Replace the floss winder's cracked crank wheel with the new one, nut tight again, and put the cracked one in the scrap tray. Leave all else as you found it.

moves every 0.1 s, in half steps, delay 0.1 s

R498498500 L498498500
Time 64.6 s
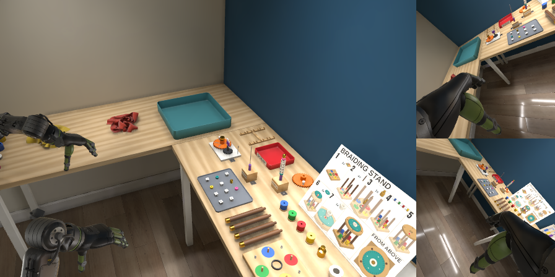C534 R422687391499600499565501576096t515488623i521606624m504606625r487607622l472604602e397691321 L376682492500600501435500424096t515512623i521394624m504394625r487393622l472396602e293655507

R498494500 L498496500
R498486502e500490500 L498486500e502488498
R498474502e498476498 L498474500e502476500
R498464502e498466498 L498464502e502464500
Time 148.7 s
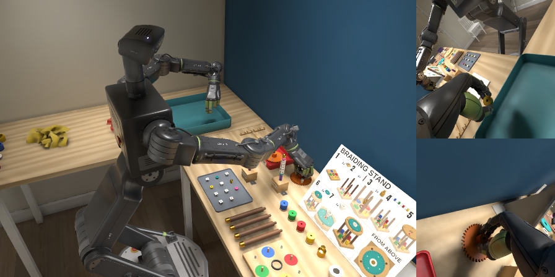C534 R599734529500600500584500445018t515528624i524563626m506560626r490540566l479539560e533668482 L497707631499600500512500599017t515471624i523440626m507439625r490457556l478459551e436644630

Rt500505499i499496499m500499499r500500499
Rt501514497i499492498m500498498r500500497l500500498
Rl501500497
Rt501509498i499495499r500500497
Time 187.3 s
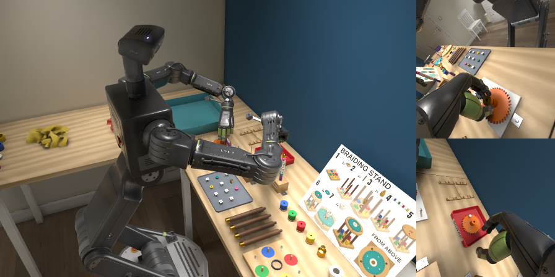C534 R567707546500600500554500584040t515519624i523574626m506575625r490540566l478539560e540657450 L514724591500600500512500599018t515471624i524438625m506437624r490460565l479461559e451651624

Lr500500497l501499497
L498498496500530498500i499508498r500500497l501499498
L498496496500578498500r500500497l500500498
L498496496500610498500r500500497l500500498
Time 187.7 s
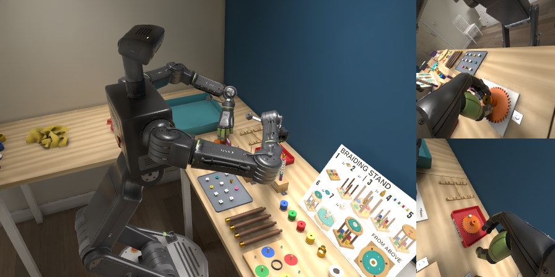C534 R567707546500600500554501584040t515519624i523574626m506575625r490540566l478539560e540657450 L514724591501600500537500593016t515469624i524438625m506438624r490460561l479460555e456651621

L498498496500622500500r500500497l500500498
L498498498502622500500
L498496498502622500500m500505498r500499498l500499498
L498496498502622500500
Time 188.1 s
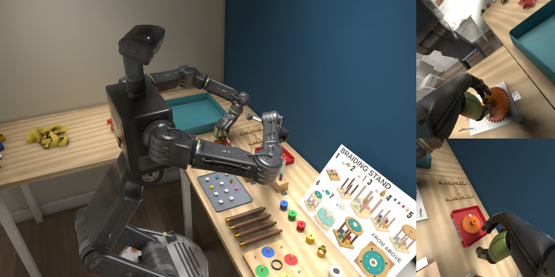C534 R567707546500600500554500584040t515519624i523574626m506575625r490540566l478539560e540657450 L514724591501600500595499530016t515469624i524438625m506438624r490459558l479460553e470650610

L498498500502620500500
L498498500500620500500r499499498l500499499e517470485
L498498500500622500500
L498498500502620500500
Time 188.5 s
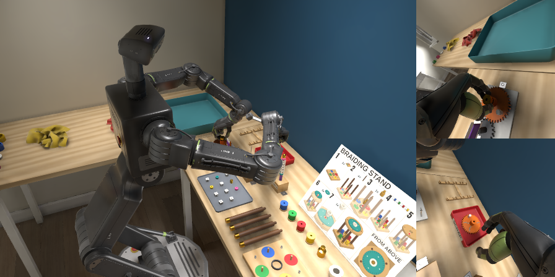C534 R567707545500600500554500584040t515519624i523574626m506575625r490540566l478539560e540657450 L514724591501600500583499444016t515469624i524438625m506437624r490458556l478458551e474645607

L498498502502618500500
L500498502500618500500
L500498502500618500500e473458527
L500498502500620498500
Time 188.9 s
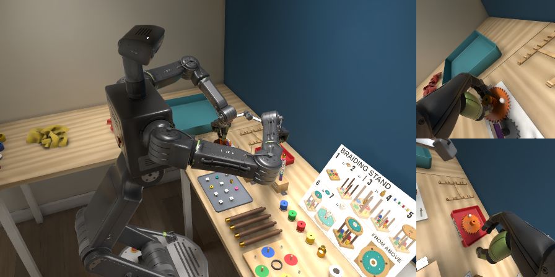C534 R567707545500600500554500584040t515519624i523574626m506575625r490540566l478539560e540657450 L513724591500600500509500400016t515469624i524438625m506437624r490458556l478458551e470637611

L500498502500618498500e439482551
L500498500500618500500e419504562
L500498500500620500500e398520567
L502496500500620498500
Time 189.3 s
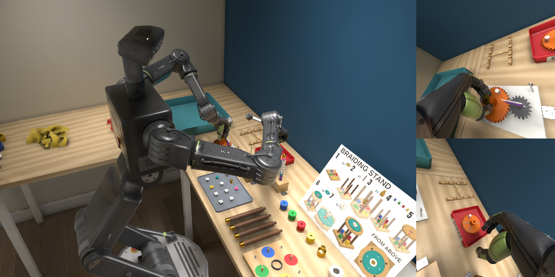C534 R567707546500600500554501584040t515519624i523574626m506575625r490540566l478539560e540658450 L513724591499600500429500430016t515469624i524438625m506437624r490458556l478458551e453636623

L502496500500620498500
L502496500500588498500
L502496498500540498500
L504496498500510498500
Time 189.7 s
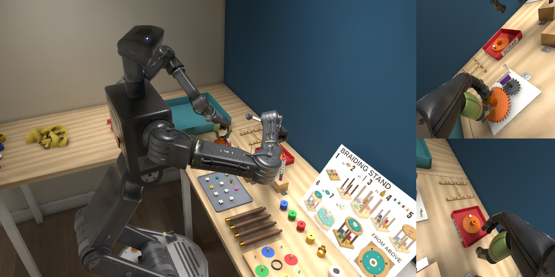C534 R567707546500600500554500584040t515519624i523574626m506575625r490540566l478539560e540657450 L513724591500600501401500485016t515469624i524438625m506437624r490458556l478458551e441633629

hold
Lt502484495r500499500
Lt501492498i499504499m500502499
L502494498t500501500i500499500m500499500r500501500e498506502
L502492498500492500500t500502500i500497500m500497500r500501500e494518504
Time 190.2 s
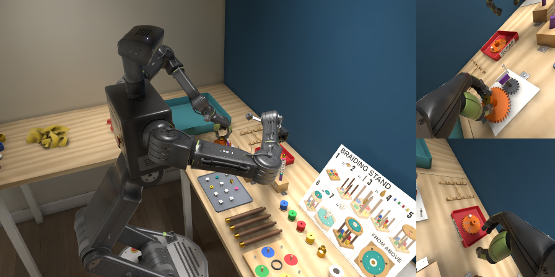C534 R567707546500600500554501584040t515519624i523574626m506575625r490540566l478539560e540657450 L513724591501600501401501486017t515470624i524438625m506437624r490458556l478458551e440633629

L502492498500482500500t500503500i500496500m500496500e496524504
Re500500500 L500496500500456500500e508540498
L498498500500422500500i500498500m500499500
L498500498500398500500m500501500
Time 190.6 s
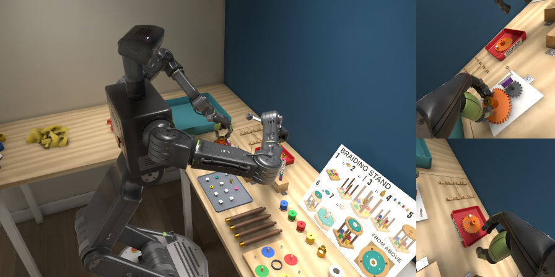C534 R567707546500600500554500584040t515519624i523574626m506575625r490540566l478539560e540657450 L514723591501600500407501463025t514474625i524434625m506433624r490459556l478458551e442640629

L500496498500390500500
L498496498500388502500e589522451
L498496498500388502500
L498496498502388500500t500501500i500499500m500499500r500501502l500501501
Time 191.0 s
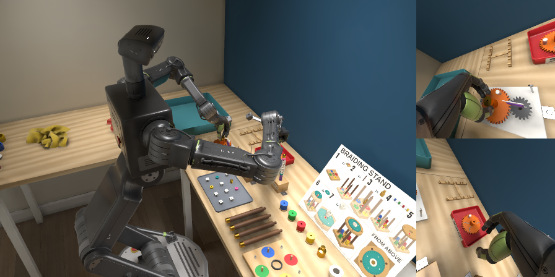C534 R567707546500600500554500584040t515519624i523574626m506575625r490540566l478539560e540657450 L514723591501600499462500408025t514474625i524434625m506434624r490459556l478458551e459646620

L496500498502386502500m500499501l500500503e565514449
L496500498500386502500m500499501r500499504l500501503e567480446
L500496500500388502500t501500500m500499501r500500504e559466449
L500496500500388502500m500499500l501503504e540472460
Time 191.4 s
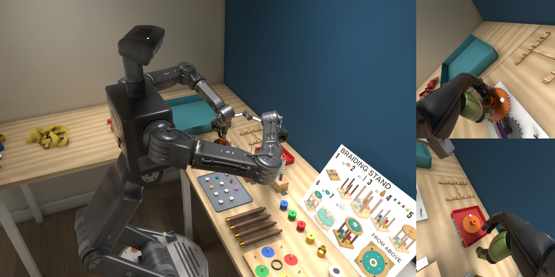C534 R567707546500600500554501584040t515519624i523574626m506575625r490540566l478539560e540657450 L513723591501600500543500410027t514474625i524433625m506433625r490459560l478459554e471645610

L498496500500388500500r500500502l501502503
L498496500500388500500r500500502l501501503
L496500500500390500500r500500502
L498498500500390500500r500500502l500500502e492520508
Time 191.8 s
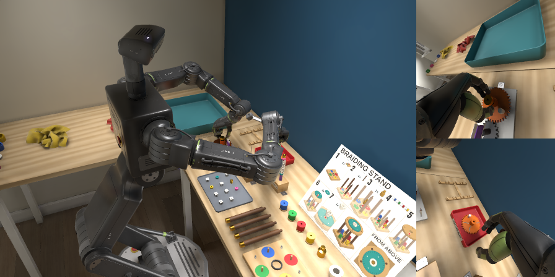C534 R567707545500600500554500584040t515519624i523574626m506575625r490540566l478539560e540657450 L514723591501600500596499471027t515474625i524433625m506432625r490459563l479461558e474648607

L498498500500390500500r500500502
L498498500500388500500r500500502
L496500500500390500500
L496504500500390500500
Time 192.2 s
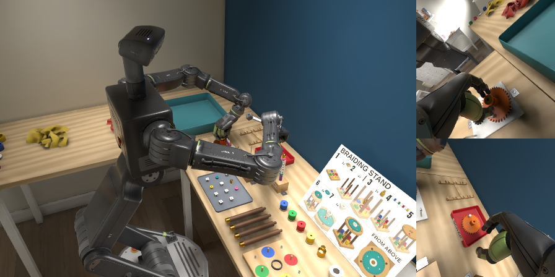C534 R567707546500600500554500584040t515519624i523574626m506575625r490540566l478539560e540657449 L514723591500600500586499551027t515474625i524433625m506432625r490459566l478462559e467651613

L498504500500388500500
L498500500500412500500
L496498498498458498500
hold
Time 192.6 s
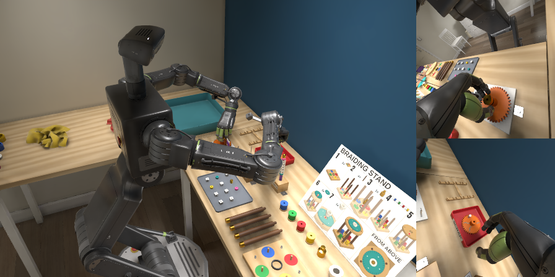C534 R567707546500600500554500584040t515519624i523574626m506575625r490540566l478539560e540657450 L514724591500600500533500594027t515474625i524433625m506432625r490459566l478462559e455652622

hold
hold
Lt500494500i500505500m500504500
L498498500
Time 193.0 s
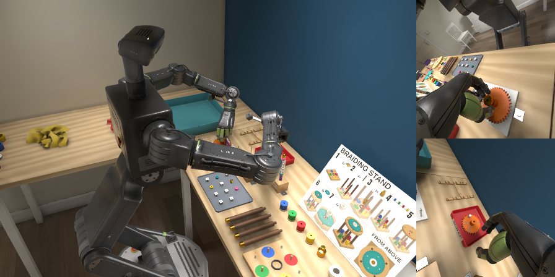C534 R567707546500600500554501584040t515519624i523574626m506575625r490540566l478539560e540657450 L514724591501600500532500595027t515474625i524433625m506433625r490459566l478462559e455652622

Lt500497500i500505500m500504500
Li499500500m501500500
Lt501492498i499503499m500502499r500500499l501499499
Lt501485496i499506498m500505498r500500497l501499498
Lt502482494i499508497m499507497l501500497
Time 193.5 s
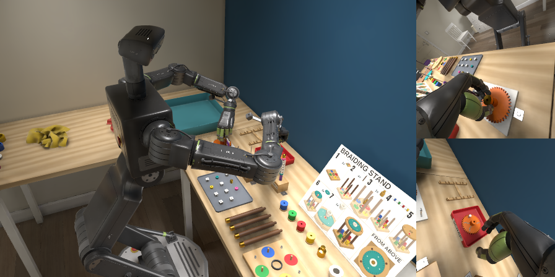C534 R567707546500600500554500584040t515519624i523574626m506575625r490540566l478539560e540657450 L514724591501600500533500595018t515470624i524437625m506438624r490459565l479461558e455652622

Lr500500497l501500497
L498498498502524500500t502483495i499509498r500500497
L498498498502568500500r500500497l500500498
L498498498502600502500r500500497l500500498
